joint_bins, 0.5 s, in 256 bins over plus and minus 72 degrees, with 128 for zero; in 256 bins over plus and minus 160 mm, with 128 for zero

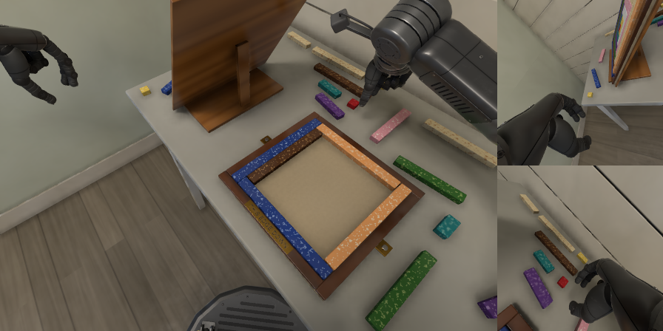R joints 83 35 -62 95 40 -102 75, 610 -210 869, -1 1 -100, 86 -51 -1, 33, tips 15 23 124, 23 71 125, 6 71 126, -10 40 66, -21 39 60. L joints 66 81 -31 110 83 -79 16, 479 405 954, 1 0 -100, -98 17 -1, 34, tips 15 -22 125, 24 -72 126, 6 -72 126, -10 -40 66, -21 -38 59. Torso joints 174. Base. Head 6 47. Camera 158 9 1240, 54 7 -84, 10 -99 -2

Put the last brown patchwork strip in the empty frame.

142 96 124 60 124 142 122 89 128 128 128 128 128 128 128 128 128 128 128 128 128 128 128 128 128 128 128 128 128 128 92 128 128 128 128 128 128 128 128 128 128 128 128 128 128 128 128 128 128 128 128 128
